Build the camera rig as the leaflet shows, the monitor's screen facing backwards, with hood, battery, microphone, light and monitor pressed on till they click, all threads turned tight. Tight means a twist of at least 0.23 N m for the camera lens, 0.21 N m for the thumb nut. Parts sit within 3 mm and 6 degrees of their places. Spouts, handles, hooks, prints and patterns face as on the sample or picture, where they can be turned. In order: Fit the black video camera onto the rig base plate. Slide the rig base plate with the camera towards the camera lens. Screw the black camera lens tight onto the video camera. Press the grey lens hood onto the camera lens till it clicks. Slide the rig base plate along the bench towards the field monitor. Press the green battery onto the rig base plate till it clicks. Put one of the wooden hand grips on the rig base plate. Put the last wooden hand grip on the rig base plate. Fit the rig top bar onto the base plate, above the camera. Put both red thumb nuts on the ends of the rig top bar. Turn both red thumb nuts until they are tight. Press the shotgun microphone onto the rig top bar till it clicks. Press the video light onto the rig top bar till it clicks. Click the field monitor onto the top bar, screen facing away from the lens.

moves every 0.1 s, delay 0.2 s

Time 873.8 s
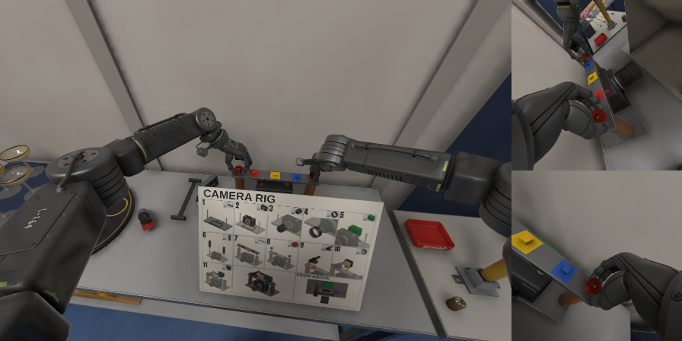C544 R548621369500600500518500598023t510522605i520558605m505557605r492534550l482533545e596556293 L486621377500600500400500497023t515478604i521444605m506441605r492466550l482467545e428567314

R500499499499455500500t501498500i500504500m500504500 L500499500500455501500t499502500i500496500m500497500
R501499498500445501500t501497499i500501500 L500499498501446500500m500499500
R501498499500441501500m500501500r500500501 L501498497501442499500t500503500r500500501l500500501
R501497500501440501500t501497500r500500502l500500501 L502498496501440498500t499502500i500499500e491473498
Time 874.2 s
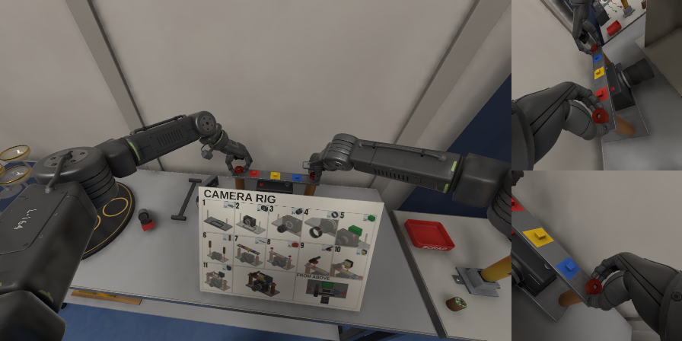C544 R548621369501600498484502599029t511520605i520563605m505561605r492534550l482533546e600556290 L486621377498600500407498464028t514480604i521440605m506438605r492466551l482467546e420564311

R501497501502439502500t501502500i500497500m500497500r500500505l500499504 L503498497501439497500t498497500i499502500m500502500r500500504l501500504
R500498501502438502500t501504501i500495500m500495500 L502498499502439498500t498495500i499504500m500505500
R499499500502439503500i500495500 L502498500502440498500t499495500e522496509
R498499498501449503500t500504500i499500500m500498500 L501498501502449499500t500495500i500504500m500499500l500500501
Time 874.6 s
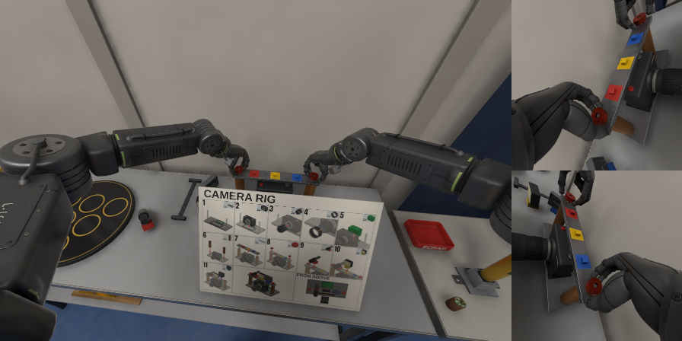C544 R549621370502600498422503563027t512520604i520561605m505559605r492533555l482532549e598563291 L486621376499600499455498411026t513479605i520441605m506440605r492466554l482467549e418557312

R498499497501462503500t500505500i499500500m500501500 L500497500502462499500t500496500i500499500
R499498496501483501500t500504499i499497499m500498499 L500498499502483500500t501496499i500501500m499503499
R499500497501504500500t501510497i500493498m500494498r500500498l501501499e502498499 L500499498501504500500t502489497i499504499m499507498r500500498l500500498
R499500497500526499500t502515495i500491498m500492497l501501498e521492488 L500500498500526500500t503485495i499508498m499510497
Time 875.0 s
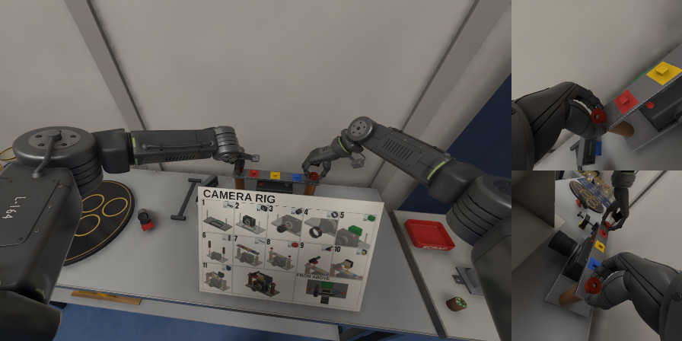C544 R549620369500600500402500522024t512523605i519560605m505558605r492534555l482532550e589567295 L487620376500600500499500400024t512477605i520442605m506439605r492466555l482467550e424556313

R499500498500543499500t502512496i500494499m500494498r500500497 L499500498500543500500t502488496i499506498m500507498r500500497
R499499497500554500500t503514496i499494499m500494498l501500498 L499499498500553500500t502487496i499506499m500508498l501500498
R498499497501558501500t503515496i499493499m500493498r500500498l500500498 L498499498500558500500t500487496i499506499m500509498r500500498
R498499497501560501500t503517495i498492498m500492498r500500498 L498499500500560499500t499486495i499507498m500510497r500500498l501500498
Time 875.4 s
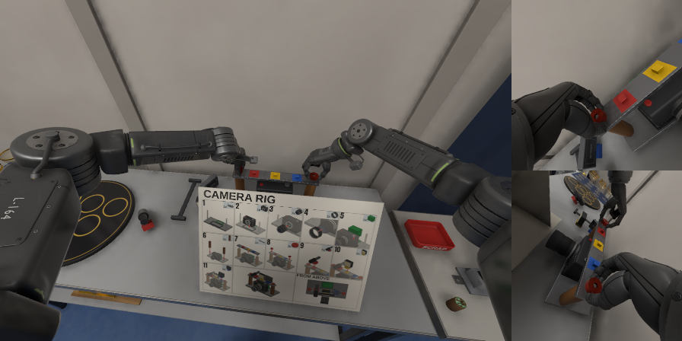C544 R549621369502600499413502549021t512524604i520558605m505557605r492534553l482533548e597563291 L487621376499600499470499405020t514475604i520444605m505441605r492466553l482467548e419556312

R497499497502560501500t503516495r500500498l500500498e501472501 L498498501501560499500t499485496i499508498r500500498l500500498
R497499498502560501500r500500498 L498498501501560498500t499485495r500500498
R497499499503559501500r500500498l500501498 L499498500501559497500r500500498l500500498e527525508
R498499500503550501500 L499498500500551497500
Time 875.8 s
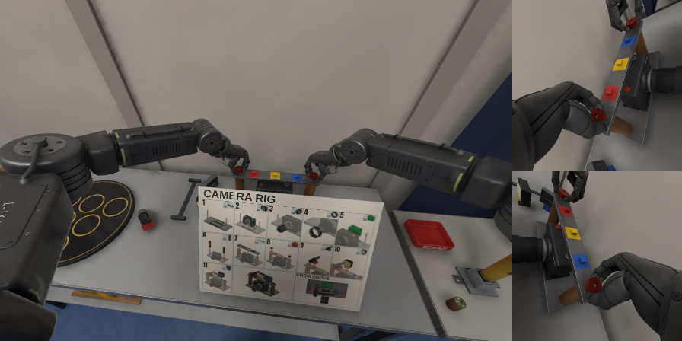C544 R548621369501600498468502595021t511525604i520558605m506558605r492533550l482533545e600554290 L486621376497600499415497448019t515475604i520445605m505442605r492467550l482467545e419561311

R498498500502538500500t503512497i499493499m499493498l500500499 L500498499500539497500t497488496i499505498m500506498
R499498501501524500500t501504499i500498499m500498499l500499500 L500498499500525498500t499496499i500502500m500502500l500500501
R499499500500514500500t500500499i500501500m500501500r500500501l500499501 L501498500500514498500t499500500i500499500m500499500r500500501
R499499500t500499500i500502500m501502500 L501498500500507499500t500501500i500498500m500498500
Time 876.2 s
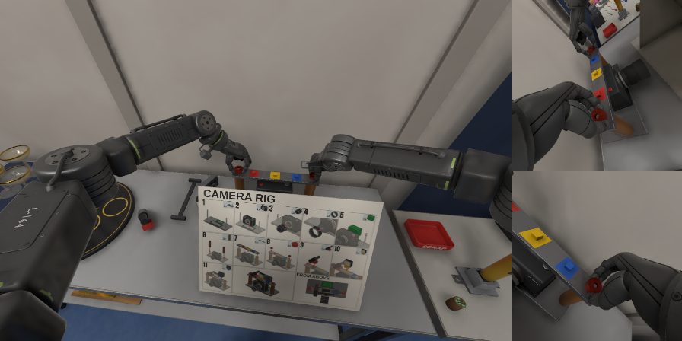C544 R548621369499600500514500599021t511523604i520558605m505557605r492533549l482534544e596554293 L486621377499600500400499493020t516476604i520444605m504442605r492467549l482467544e427566314

Rt501500500i500503500m500503500 L501499499t499501500i500498500m500498500
Rt501499500i500503500m500503500 Lt499502500i500498500m500497500
Rt501498500i500503500m500503500 Lt499503500i500497500m500496500
Ri500501500 Li500497500m500499500
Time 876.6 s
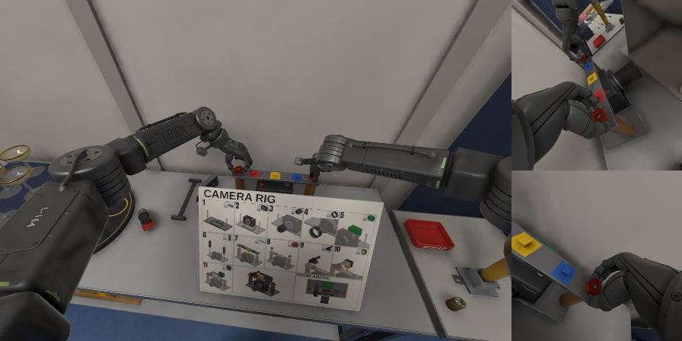C544 R548621369499600500520500598027t510521604i520561605m505560605r492533550l482533545e595554294 L486621377500600500400500499025t516479605i520442605m504440605r492467550l482467545e429566314

Rt501499500
R500499499501499499500i500499500 L500499498500499500500t498502500r500500502l500500501
R500498499501493499500 L500498498500494500500t498502500i500499500m501500500
R500498499500485500500t500501500 L500498498500486500500t498502500l500500501
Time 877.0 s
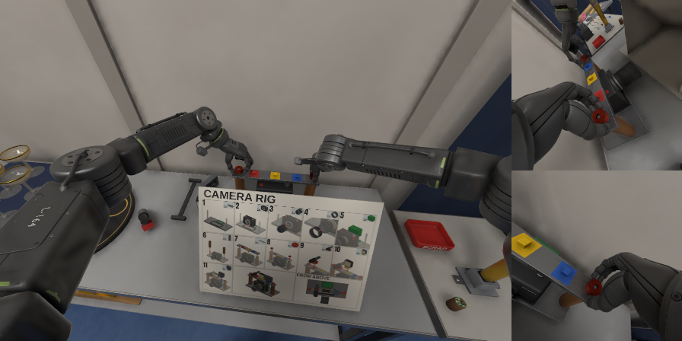C544 R548621369500600500520500598030t511519604i520562605m506562605r492533550l482533545e595554294 L486621377500600500400500499029t516481605i520439605m504439605r492467550l482467545e429566314

R500498499500470500500 L500498498500473500500r500500502l500500501
R501499499499458500500 L500499498500461500500t499501500m500499500l500500501
R501499498500449500500e513500493 L500498498501453500500t499501500r500500502l500500501e474479493
R501499499501445501500t500498500r500500501l500500501 L501498498501450499500r500500503l500500503
